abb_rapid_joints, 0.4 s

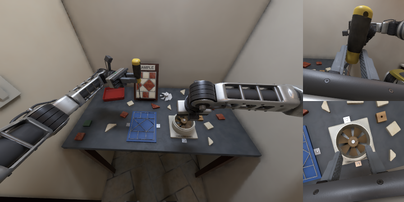R joints 79 45 -91 127 -124 93 86, 405 -166 152, 37 -14 -92, -9 -99 12, 46. L joints 58 21 -50 48 -27 97 -90, 496 65 288, -39 -89 22, -92 40 0, 27. Torso joints 469. Base. Head 0 45. Camera 122 0 525, 71 0 -71, 0 -100 0
T_ROB_R: MoveAbsJ [79.0,45.0,-91.2,127.1,-124.3,93.1,85.8], vmax, fine, tool0;
T_ROB_R: g_MoveTo 45.9;
T_ROB_L: MoveAbsJ [58.3,21.4,-49.6,47.9,-27.0,97.4,-89.8], vmax, fine, tool0;
T_ROB_L: g_MoveTo 26.9;
Set_torso [469.0];
Set_base [0.0,0.0,0.0];
Set_head [-0.1,45.0];

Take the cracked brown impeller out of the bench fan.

T_ROB_R: MoveAbsJ [72.9,43.2,-92.6,129.4,-136.3,96.1,107.5], vmax, fine, tool0;
T_ROB_L: MoveAbsJ [58.9,21.9,-49.3,46.7,-26.7,98.9,-89.5], vmax, fine, tool0;
T_ROB_L: g_MoveTo 0.0;
Set_base [-0.1,0.0,0.0];
